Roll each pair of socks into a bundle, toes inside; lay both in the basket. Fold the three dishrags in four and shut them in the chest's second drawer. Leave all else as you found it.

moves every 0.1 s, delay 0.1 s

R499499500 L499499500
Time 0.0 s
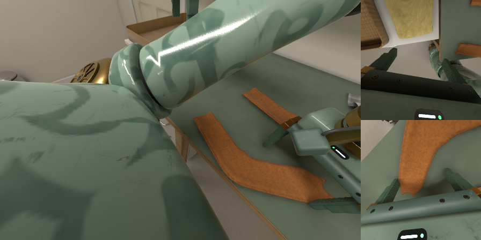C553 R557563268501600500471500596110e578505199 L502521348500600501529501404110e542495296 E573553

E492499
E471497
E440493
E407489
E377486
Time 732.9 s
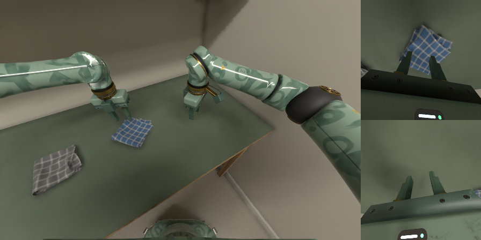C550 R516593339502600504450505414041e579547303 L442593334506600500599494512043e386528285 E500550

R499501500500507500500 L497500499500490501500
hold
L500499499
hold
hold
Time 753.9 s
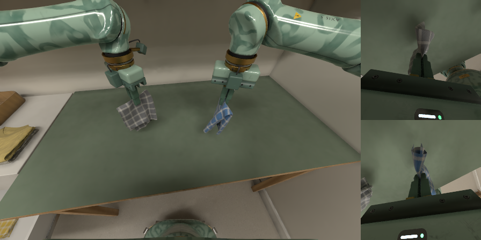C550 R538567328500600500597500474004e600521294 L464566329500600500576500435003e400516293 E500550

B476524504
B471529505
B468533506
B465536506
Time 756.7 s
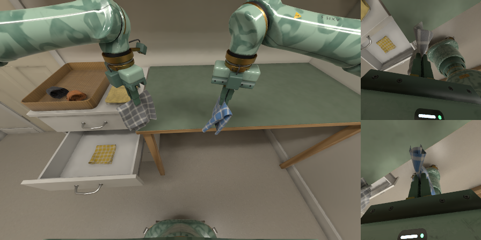C550 R538567328500600500597500474004e600521294 L464566329500600500576500435003e400517293 E500550

B491547503
B490551503
B490554503
B489558503
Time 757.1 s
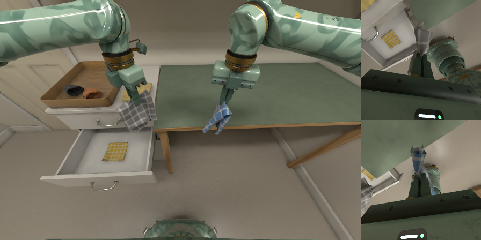C550 R538567329500600500597500474004e601521294 L464566329500600500576500435003e400517293 E500550

B489559504
B488561504
B488563504
B488563504
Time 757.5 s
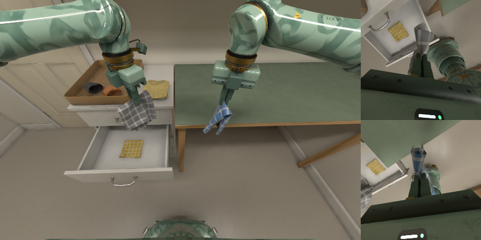C550 R538567329500600500597500474004e600521294 L464566329500600500576500435003e400517293 E500550

B489562504
B489561503
B489561503
B489558504
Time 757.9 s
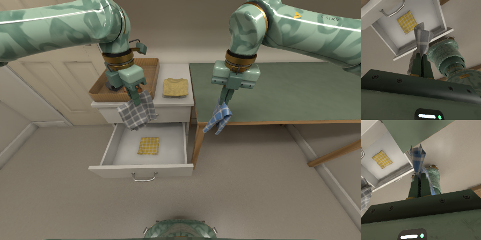C550 R538567329500600500597500474004e600521294 L464566329500600500576500435003e400517293 E500550

B489555504
B490552503
B491548502
B492543503
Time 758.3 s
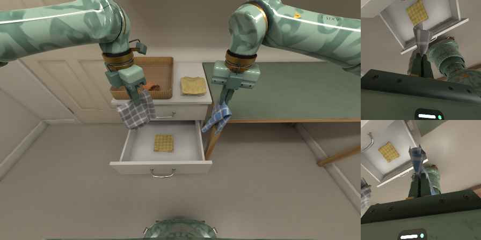C550 R538567329500600500597500474004e601521294 L464566329500600500576500435003e400517293 E500550

B493539503
B494534502
B494529501
B495523501
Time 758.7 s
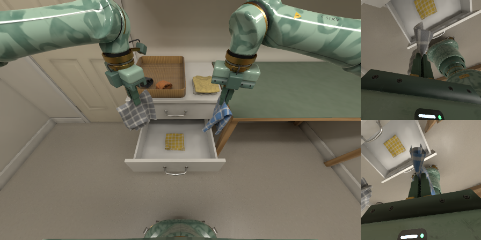C550 R538567329500600500597500474004e601521294 L464566329500600500576500435003e400517293 E500550

B497517501
B499510501
hold
hold
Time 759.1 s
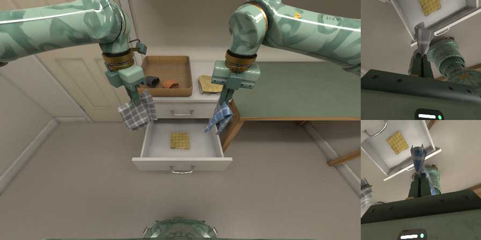C550 R538567329500600500596500474004e601521294 L464566329500600500576500435003e400517294 E500550

hold
hold
hold
hold
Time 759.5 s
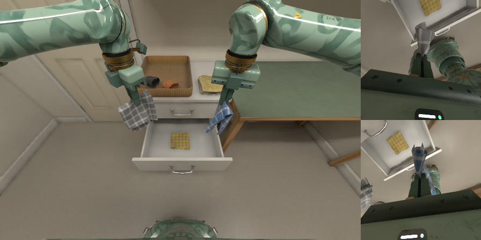C550 R538567329500600500596500474004e601521294 L464566329500600500576500435003e400517293 E500550

hold
hold
hold
hold
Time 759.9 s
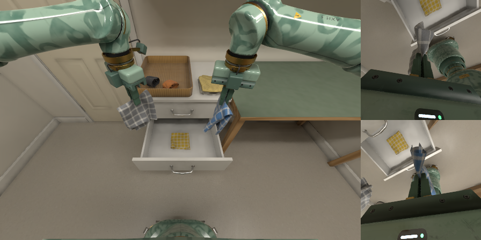C550 R538567329500600500597500474004e601521294 L464566329500600500576500435003e400517293 E500550

hold
hold
hold
hold
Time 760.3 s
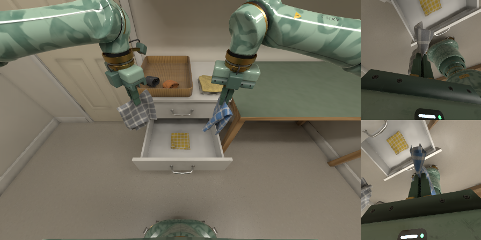C550 R538567329500600500597500474004e601521294 L464566329500600500576500435003e400517293 E500550

hold
hold
hold
hold
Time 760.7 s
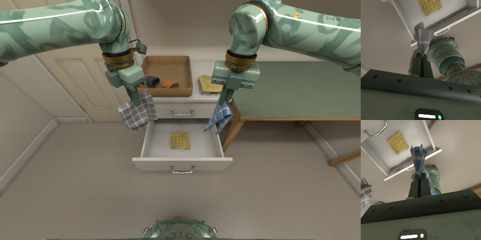C550 R538567329500600500597500474004e601521294 L464566329500600500576500435003e400517293 E500550

hold
hold
hold
hold
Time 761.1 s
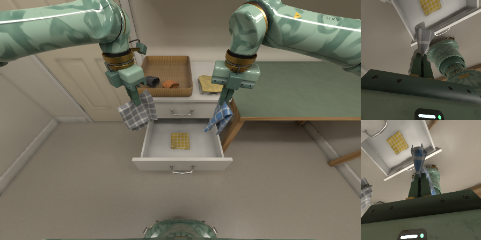C550 R538567329500600500597500474004e601521294 L464566329500600500576500435003e400517293 E500550

hold
hold
hold
hold
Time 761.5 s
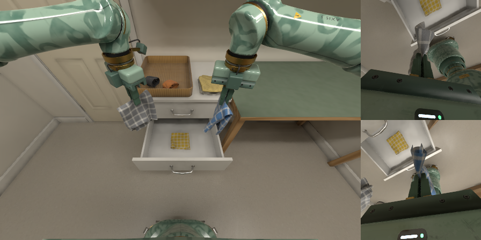C550 R538567329500600500597500474004e601521294 L464566329500600500576500435003e400517293 E500550

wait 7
R500501499 L500501500
R500506500e501505502 L500506500e500502501
R500513501e501512504 L500513500e499507503
R500520501499500500500e502520506 L500520501499500500500e498514505
R500524501e503523507 L500524501e498517506
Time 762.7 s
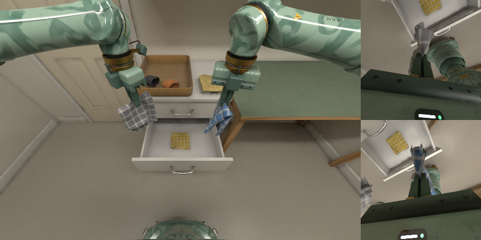C550 R538568328500600500596500474004e601521294 L464567328500600500576500435003e400516293 E500550

R500527500e504525508 L500526499e497520507
R500525500e504525508 L500524500e496520507
R501523499e504525508 L500524499e497521507
R501523499e504526508 L500523499e497521507
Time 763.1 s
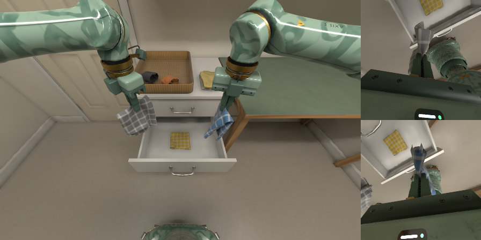C550 R538569323500600499596500474004e602521292 L464568323500600499576499435003e399514290 E500550

R500522499e503524508 L500521499e497520507
R500520499e502523508 L500520499e497519507
R500517499e502521508 L500518499e498517506
R500518499e502521508 L500518499e498517506
